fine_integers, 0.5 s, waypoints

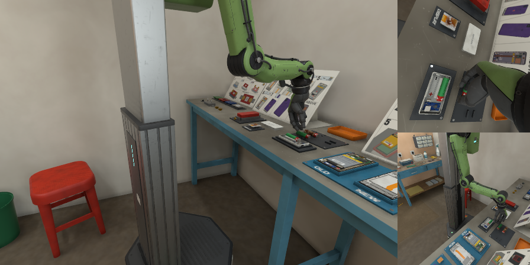R 458 -223 59, -13 -57 -81, 49 67 -55, 21, tips 15 29 125, 23 65 126, 6 65 125, -10 40 66. Base. Camera -298 -671 319, 48 80 -35, 86 -52 0
45792,-22341,5854,8194,28444,-9514,2108,1476,2875,12471,2335,6493,12553,613,6473,12501,-993,4008,6585,0,0,0

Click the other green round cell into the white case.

47597,-22177,5832,18044,24346,-4967,2108,1484,2931,12470,2369,6435,12554,612,6441,12503,-998,4044,6512,1,0,-4
